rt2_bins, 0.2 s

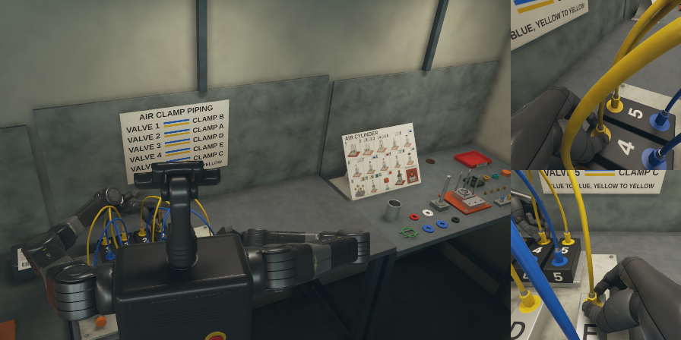R 437 -133 65, 12 61 -78, 99 -5 12, 0, tips 21 39 123, 15 62 126, 7 46 62, -10 43 56, -22 42 51. L 574 46 87, -31 -46 -83, -83 55 0, 1, tips 18 -37 124, 16 -61 126, 7 -45 62, -10 -43 56, -22 -42 51. Base. Camera -730 43 1110, 83 -22 -52, -23 -97 5

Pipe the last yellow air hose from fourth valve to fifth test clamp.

0 129 128 132 128 128 128 252 129 126 128 128 131 128 128 128 128 128 128 128 128 128 128 130 129 132 128 128 128 249 128 131 128 128 126 128 128 128 128 128 128 128 128 128 128 128 128 128
